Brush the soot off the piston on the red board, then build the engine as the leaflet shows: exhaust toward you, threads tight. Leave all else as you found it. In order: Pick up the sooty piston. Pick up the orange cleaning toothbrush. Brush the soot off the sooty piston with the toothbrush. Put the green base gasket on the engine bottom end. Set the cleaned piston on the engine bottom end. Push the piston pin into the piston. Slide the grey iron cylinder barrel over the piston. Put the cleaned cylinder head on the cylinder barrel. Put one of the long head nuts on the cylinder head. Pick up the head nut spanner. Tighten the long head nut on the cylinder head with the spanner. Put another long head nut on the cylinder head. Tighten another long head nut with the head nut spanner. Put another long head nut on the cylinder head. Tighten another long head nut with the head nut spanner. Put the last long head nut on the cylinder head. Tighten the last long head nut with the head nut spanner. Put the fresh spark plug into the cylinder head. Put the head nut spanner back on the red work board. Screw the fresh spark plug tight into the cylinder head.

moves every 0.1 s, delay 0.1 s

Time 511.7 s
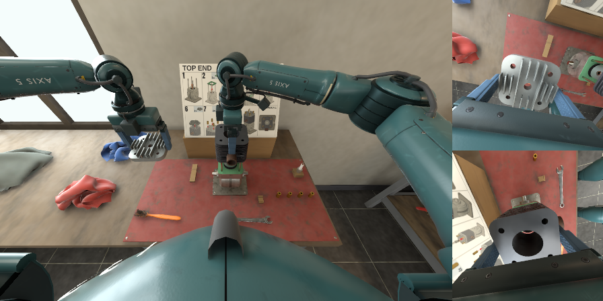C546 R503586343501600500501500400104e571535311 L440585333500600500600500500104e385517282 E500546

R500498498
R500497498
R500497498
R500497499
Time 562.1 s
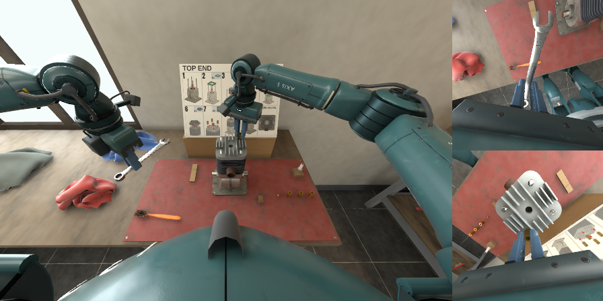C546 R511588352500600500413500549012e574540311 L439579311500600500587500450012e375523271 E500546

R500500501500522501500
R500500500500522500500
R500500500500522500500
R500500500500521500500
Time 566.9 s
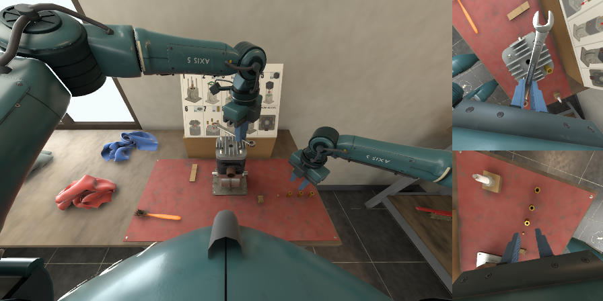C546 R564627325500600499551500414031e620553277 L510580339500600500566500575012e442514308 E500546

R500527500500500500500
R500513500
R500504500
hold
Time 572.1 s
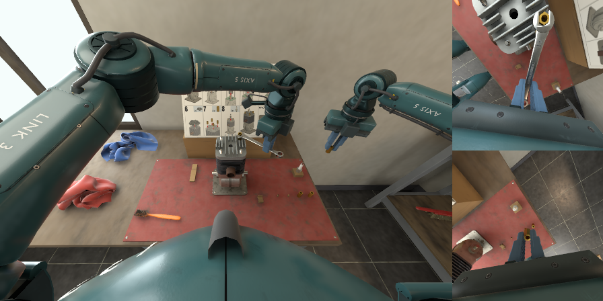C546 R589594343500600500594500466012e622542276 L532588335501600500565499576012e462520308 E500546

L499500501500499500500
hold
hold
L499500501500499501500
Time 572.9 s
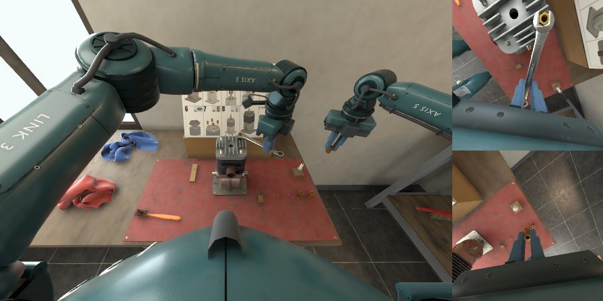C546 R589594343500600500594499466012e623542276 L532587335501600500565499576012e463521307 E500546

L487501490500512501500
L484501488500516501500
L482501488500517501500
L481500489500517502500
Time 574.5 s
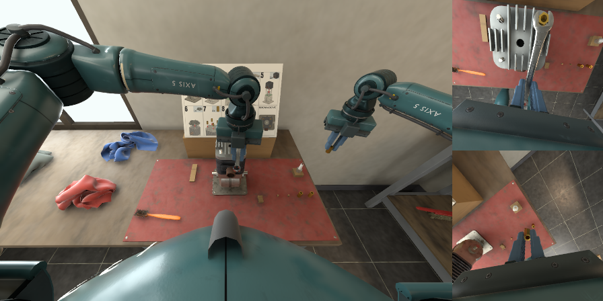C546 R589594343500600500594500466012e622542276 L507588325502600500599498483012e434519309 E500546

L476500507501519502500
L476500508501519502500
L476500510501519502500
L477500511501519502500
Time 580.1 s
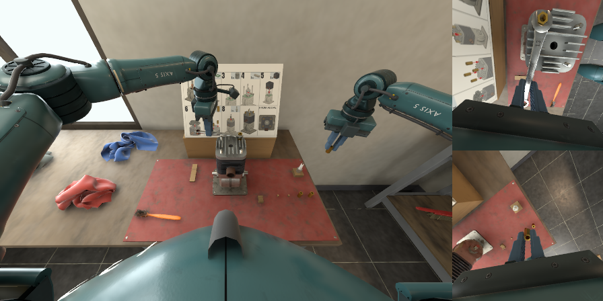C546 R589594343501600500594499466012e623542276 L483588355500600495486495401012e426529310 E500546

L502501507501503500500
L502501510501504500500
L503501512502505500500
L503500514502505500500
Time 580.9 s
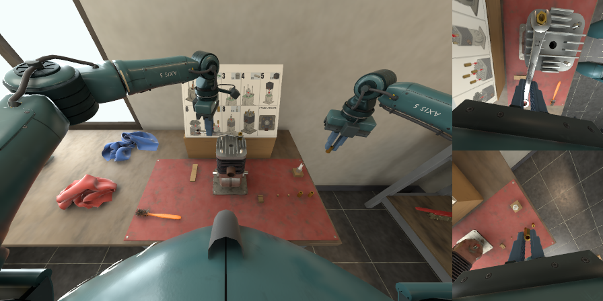C546 R589593343501600500594499466012e623542277 L484588356499600492484492402012e429529312 E500546

L502500508506500499500
L502500504507498499500
L502499500506497499500
L501499498505496499500
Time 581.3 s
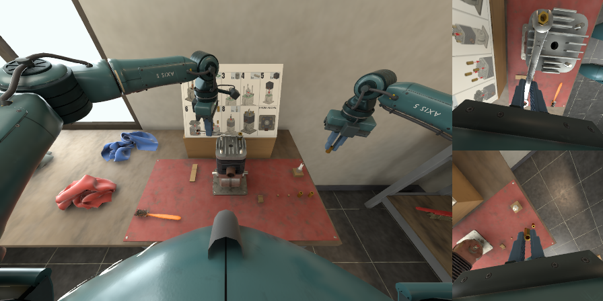C546 R589594343501600500594499466012e623542276 L484588355499600497486497401012e427528310 E500546

L501499496504496499500
hold
L501499498
hold
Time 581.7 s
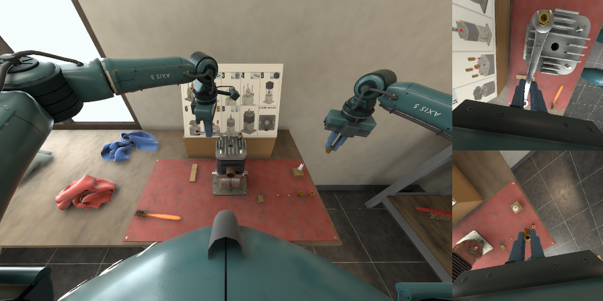C546 R589594343500600500594499466012e623542276 L483588354499600501491501400012e424527309 E500546

hold
R491498500500498500500 L494499498
R480495502500495500500 L486499496
R466491504500492500500 L479497496
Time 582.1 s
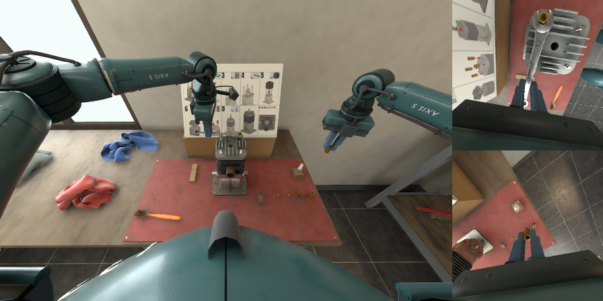C546 R586593343500600500595500468012e622542276 L482588353499600501491501400012e422527309 E500546

R455489505500490500500 L480493496
R444487506500487500500 L483484496499499500500
R437485506500485500500 L485478495499497500500
R433484507500484500500 L486481492500495500500
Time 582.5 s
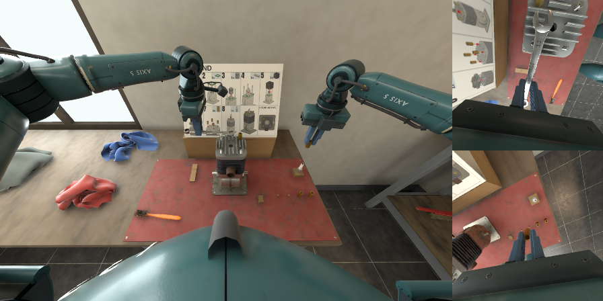C546 R567588345501600500599499484012e616541286 L474583352500600500492500400012e415526306 E500546

R432484507500484500500 L486489488500491500500
R432483507500484501500 L483496482500486500500
R433484507500484501500e453488529 L479499477500482500500e486499494
R433484507500484500500 L474500470500476500500e469495481
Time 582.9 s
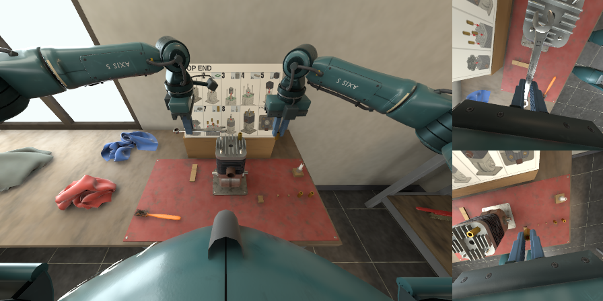C546 R538582348501600499600499507012e599539300 L467579346499600501507501400012e408523303 E500546

R433484507500484500500 L469500464500471500500e463494475
R435484506501485501500 L464500459499467499500e459497469
R439485506501486501500 L463501457499465499500
R450488505501488500500 L466501458499467500500
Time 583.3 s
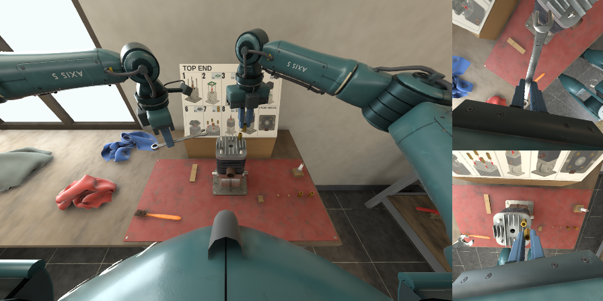C546 R510575351501600500595499530012e576533310 L454579330499600501549501413012e393521292 E500546

R461492504500490500500 L469501463499471500500
R475501503500494501500 L474500470499476500500
R485509502500496501500 L480500476499480500500
R493516501 L486500483500486501500
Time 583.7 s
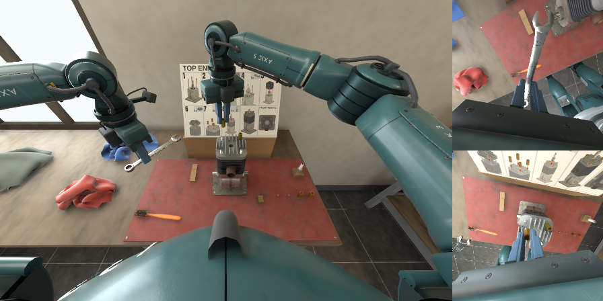C546 R496573352501600500591500541012e559530313 L442579315499600500579501439012e380523278 E500546

R498517501 L491500489500491501500
R500511501 L495500495500495500500
R501504500 L498500498
hold
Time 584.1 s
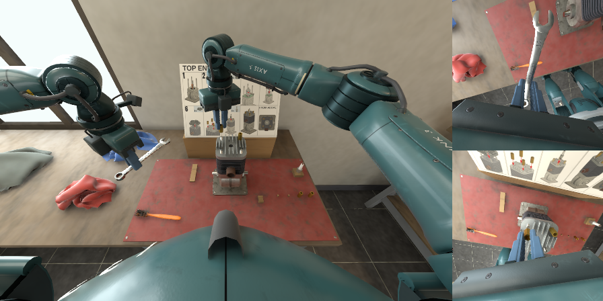C546 R494579352500600500591500543012e557533313 L439579311499600500586501449012e376525272 E500546

hold
hold
hold
hold
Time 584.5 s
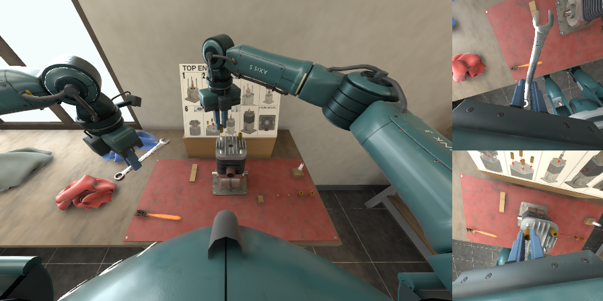C546 R494579352500600500591500543012e558533313 L439579311499600500586501449012e375525272 E500546

R500501500
R500504501
R501505501
R501505500
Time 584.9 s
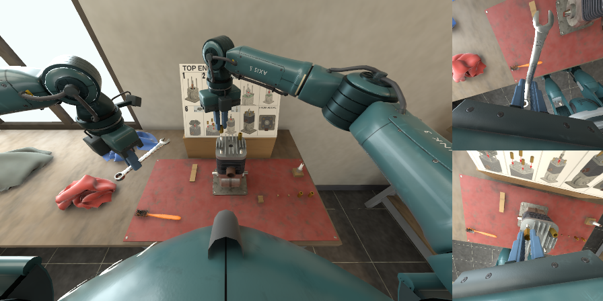C546 R494580352500600500591500542012e558534313 L439580311499600500586501449012e375525272 E500546

R501505500
R500506500
R500506500
R500505500
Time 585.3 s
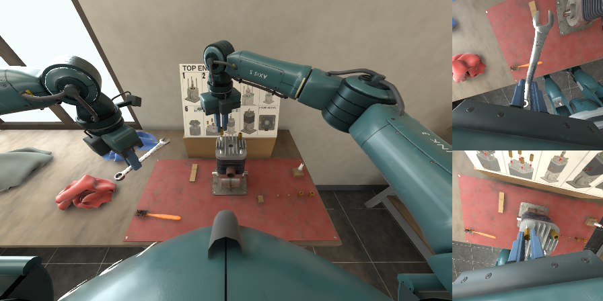C546 R495582352500600500591500542012e558535313 L439580311499600500586501449012e375525272 E500546

R500505500
R500505500
R500506500
R500505500
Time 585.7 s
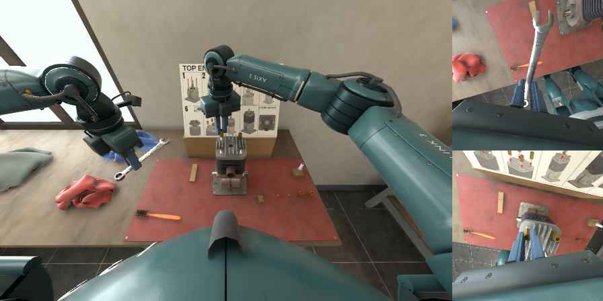C546 R495584352500600500591500542012e558536313 L439580311499600500586501449012e375525272 E500546

R500505500
R500505500
R500506500
R500506500
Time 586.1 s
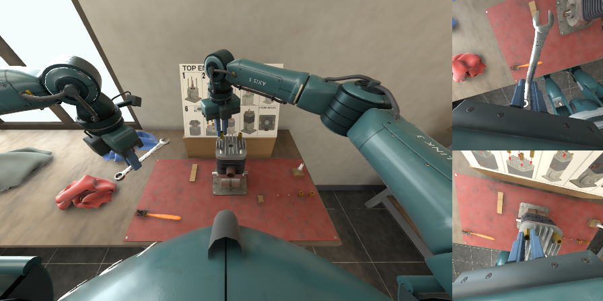C546 R495586352500600500591500543012e558537313 L439579311499600500586501449012e375525272 E500546

R500500500
hold
hold
hold
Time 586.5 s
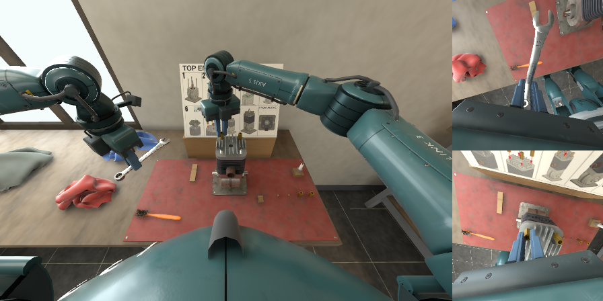C546 R495587352500600500591500543012e558538313 L439580311499600500586501449012e375525272 E500546

hold
hold
R500500501500503500500
R500500501500517500500
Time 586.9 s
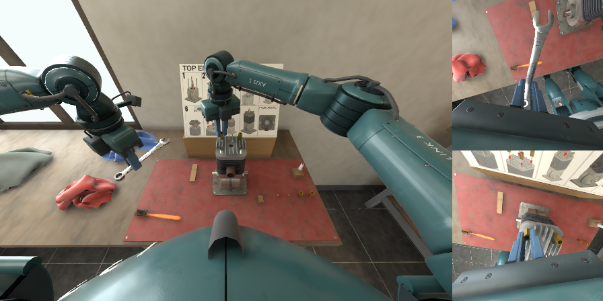C546 R495587352500600500591500542012e558538313 L439579311499600500586501449012e375525272 E500546

R500500500500533500500
R500500500500547500500
R500500500500555500500
R500500500500559500500
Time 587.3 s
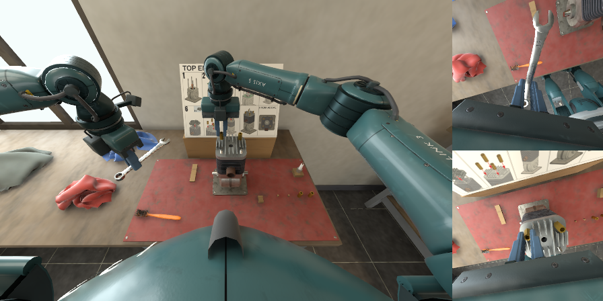C546 R495587352500600500600500491012e558538313 L439579311499600500586501449012e375525272 E500546

R500500500500560500500
R500500500500560500500
R500500500500559500500
R499500500500559501500
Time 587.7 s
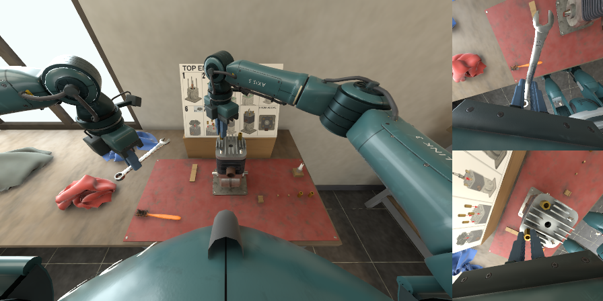C546 R495587352501600500558499419012e558538313 L439579311499600500586501449012e375525272 E500546

R499500500500559501500
R499500500500559501500
R499500500500560501500
R499500500500559501500
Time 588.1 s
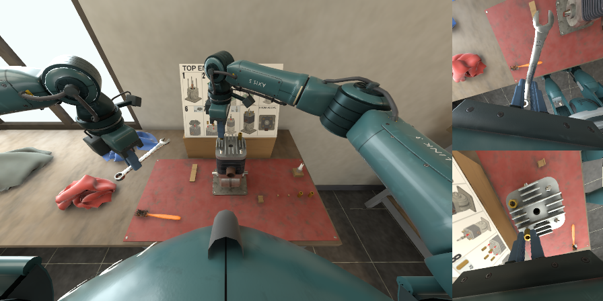C546 R495587352500600499476500403012e558538313 L439579311499600500586501449012e375525272 E500546

R499500501500559501500
R499500501500559501500
R499500501500560501500
R499500501500559501500
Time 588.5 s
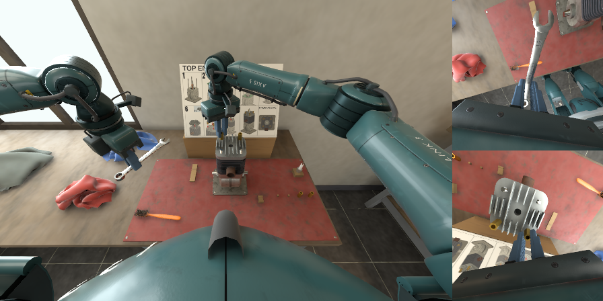C546 R495587352500600500410500456012e559538313 L439579311499600500586501449012e375525272 E500546

R499500501500559501500
R499500501500559500500
R499500502500560500500
R499500502500559501500
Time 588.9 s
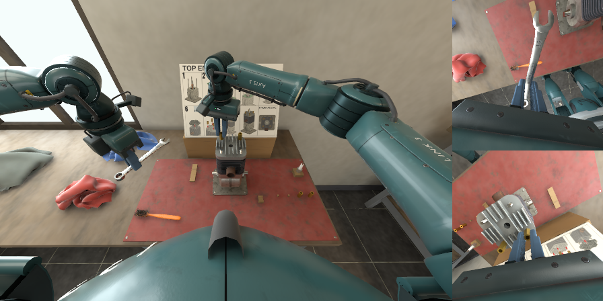C546 R494587352500600500408500539012e558539313 L439579311499600500586501449012e375525272 E500546

R500500502501559500500
R500500502501560500500
R500500502500559501500
R500500502500553501500e499506500
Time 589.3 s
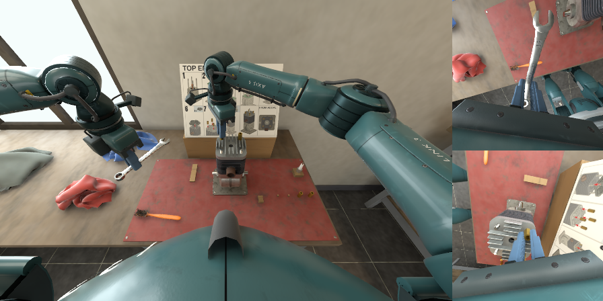C546 R494587352500600500470500595012e558539313 L439579311499600500586501449012e375525272 E500546

R500500501500543500500
R500500501501525500500
R500500501501510500500
hold
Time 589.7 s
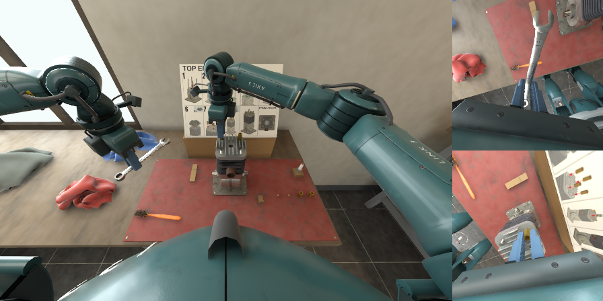C546 R494587352500600500520500598012e558541313 L439580311499600500586501449012e375525272 E500546

hold
R500500501500500500510
hold
hold
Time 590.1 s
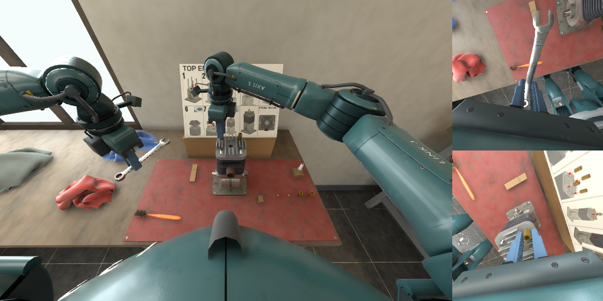C546 R494587352500600500521500598022e558541313 L439580311499600500586501449012e375525272 E500546

hold
R500500500500497500500
R500500500500483500500
R500500500500467500500
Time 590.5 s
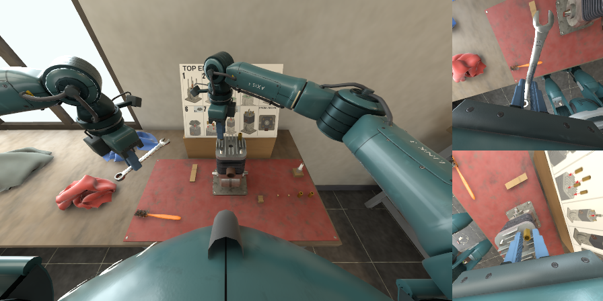C546 R494587352500600500517500599022e558541313 L439580311499600500586501449012e375525272 E500546

R500500500501454500500
R500500500500446500500
R500500500500443500500
R500500500500443500500
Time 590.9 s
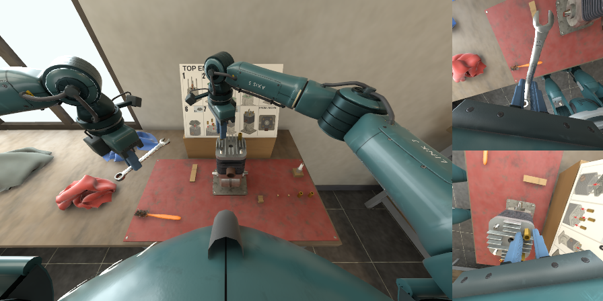C546 R494587352500600500450500587022e558540313 L439580311499600500586501449012e375525272 E500546

R500500500501442500500
R500500500501442500500
R500500499500442500500
R500500500500442499500
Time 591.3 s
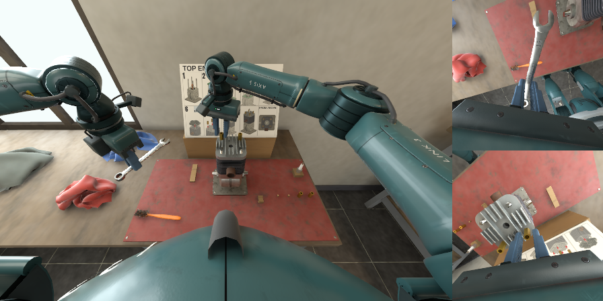C546 R494587352499600500402499521022e559540313 L439580311499600500586501449012e375525272 E500546

R500500500500442500500
R500500500500442500500
R500500500500442500500
R500500500501442500500
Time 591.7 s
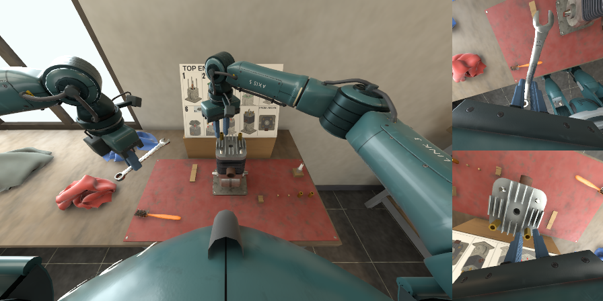C546 R494587352499600499420499441022e559539313 L439580311499600500586501449012e375525272 E500546

R500500500501442500500
R501500500500442500500
R500500500500442500500
R500500500500442500500
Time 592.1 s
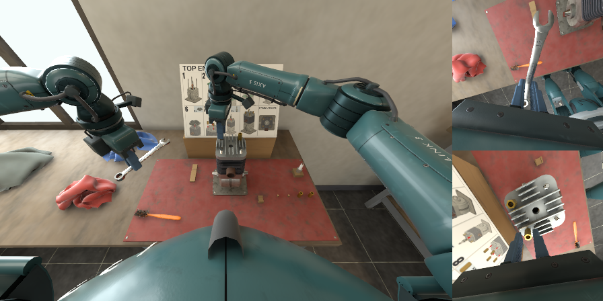C546 R495587352500600499491499400022e559538313 L439580311499600500586501449012e375525272 E500546

R500500499500442500500
R500500500500442499500
R500500500500442499500
R500500500500442500500
